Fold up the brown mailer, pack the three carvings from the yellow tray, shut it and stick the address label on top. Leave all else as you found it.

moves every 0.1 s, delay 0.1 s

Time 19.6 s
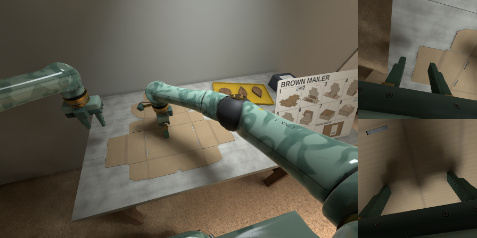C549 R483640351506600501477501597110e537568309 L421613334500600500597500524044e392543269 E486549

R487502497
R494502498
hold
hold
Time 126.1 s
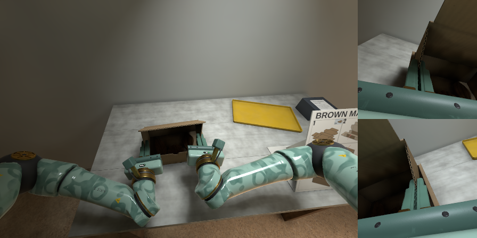C546 R521614329496524597600508503002e592583289 L471614324485512598598492516002e412581278 E494546

hold
hold
R500499498
R501498489
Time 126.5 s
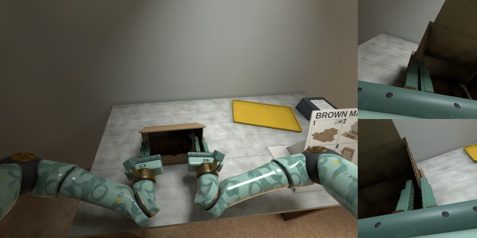C546 R521616328495514599600508504015e591587287 L471614324485513598598492516002e412581278 E494546

R502497480e505515484
R502496475e505517481 L498502499499501502500
R504496476e505511486 L497502499499502504500e496498499
R514496487499498502500e517494494 L497501500498502504500
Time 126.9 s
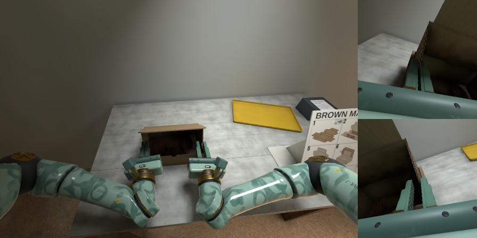C546 R521615321496514599600508503015e593591282 L470614323486513598599492515002e411580279 E494546

R526497500497494504500e534473501 L497501500498501504500e495499498
R533494515493488509500e550445506 L498502500499501503500
R535491524490482511500e558424501 L499502500
R524483525488477502500e555421488
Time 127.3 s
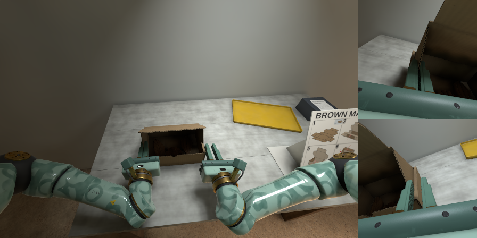C546 R531613320485519597598516512015e607580282 L470615323489513598599497512002e409579278 E494546

R509475520488473488500e543427481
R499470515489471480500e530438479
R495471512490472478500e519452482
R494471510492473479500e509459489
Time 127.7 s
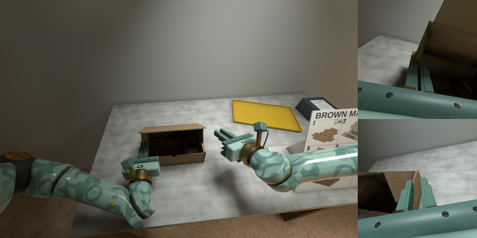C546 R537604330455539580589509545015e625549276 L470615323489513599599497512002e409579278 E494546

R494472509493474481500e500458498
R494474508494476482500e491452506 Le500500500
R494477507494478483500e478437513
R496479507495481484503e468430513
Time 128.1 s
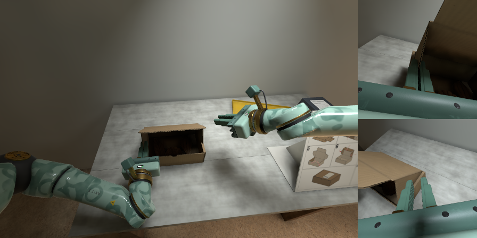C546 R535593333443561555565493575015e626531274 L470615324489513599599497512002e409579278 E494546

R497481508496485485500e470447510
R496484507496487486500e480473508
R495486504496486487500e487492509
R492487501496486488510e490501511
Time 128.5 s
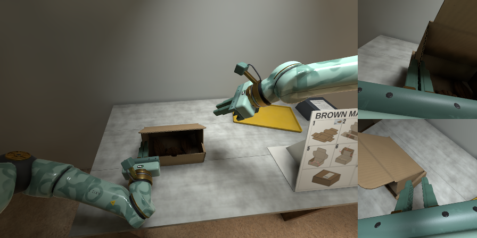C546 R533585336447576537543486589018e615510278 L470615324489513599599497512002e409579278 E494546

R476490496495486485500e475496522
R458493490495486481511e454488532
R447497487495488481500e438483533
R445499486496490482511
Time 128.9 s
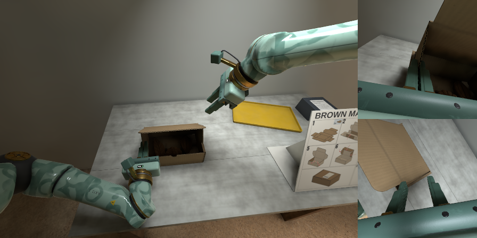C546 R523581335460589521519486597039e603508287 L470615324489513598599497512002e409579278 E494546

R445500485497491483500
R445500484497491483511
R447502485497491483500
R451505486497492484503e430508506
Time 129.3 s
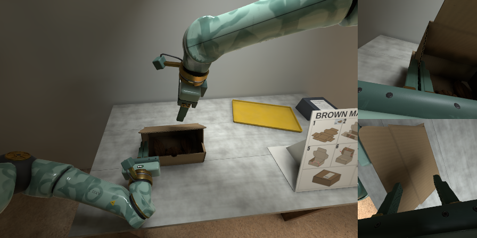C546 R499580328483598511501489599061e572501296 L470615323489513599599498512002e409579278 E494546

R466516489498494489500e452516506
R484527492499497495500e475517506
R496532495e489515506
R500532497
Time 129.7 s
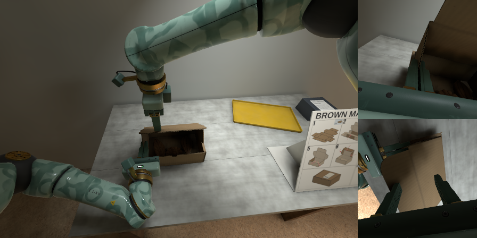C546 R484587323500600507490493599064e549506299 L470615323489513599599498511002e410579278 E494546

R500530500
R500528505501500500496
R500522509
R500517510
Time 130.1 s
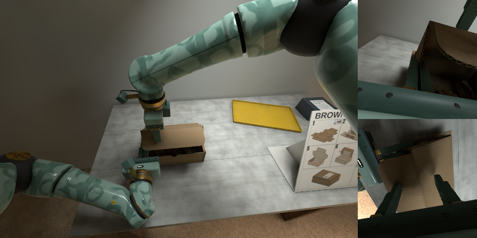C546 R484599322500600506490494599061e547513302 L470615324489513599599498512002e410579278 E494546

R501507505501500501503
R502498498
R502492495
R502490495
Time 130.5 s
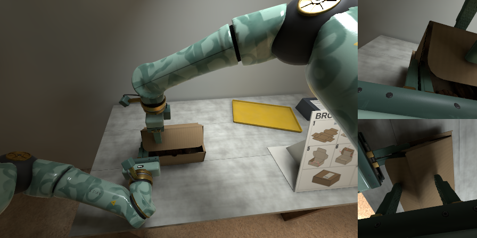C546 R483602324499600506490494599064e547515302 L470615324488513598599498512002e410579278 E494546

R501493497
hold
R501499500501500500500
hold
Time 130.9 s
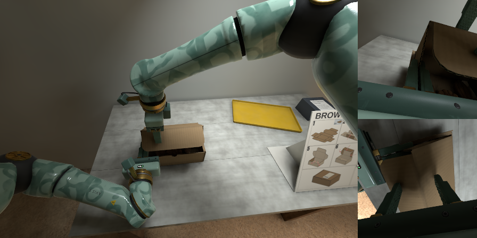C546 R484600322499600506490494599064e547513302 L470615324488513598599498512002e410579278 E494546

hold
L500500500499499500513
hold
L500499498
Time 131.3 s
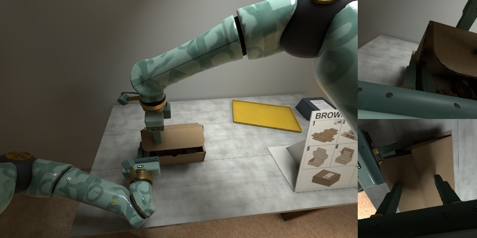C546 R484599322499600507490493599064e548513302 L470615324488513598599498512015e410579278 E494546

L501498490500501500500e495508493
L501497481e492516486
L500496476e492520482
L499496476500501501500e492518481
